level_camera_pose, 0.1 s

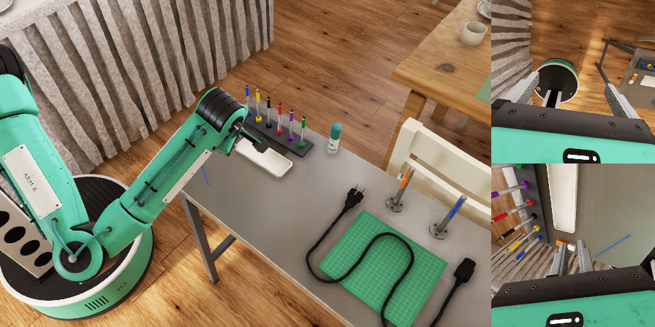R -65 709 609, 5 90 43, -44 41 -80, 17. L -301 430 1062, 0 100 0, 75 0 -66, 110. Camera 821, -4 80 60, 100 5 0
R484677402505590543456541420017 L425607515500600500575500434110

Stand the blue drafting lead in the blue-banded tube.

R480680400498588547443538427017
